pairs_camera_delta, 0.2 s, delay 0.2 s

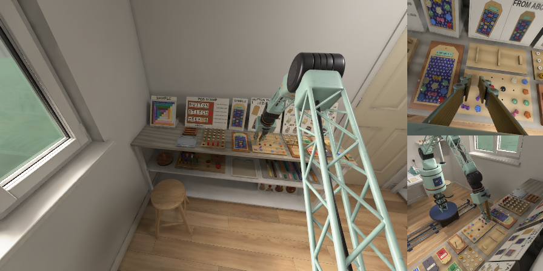R 433 27 1242, 5 51 86, 99 9 -11, 23. Base. Camera 821, 0 -81 -59

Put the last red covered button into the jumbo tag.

position x=+56 y=+9 z=-6 rotation rx=-0.2 ry=+0.2 rz=-0.1 | base forward=+0 left=+0 turn_left=+0.0
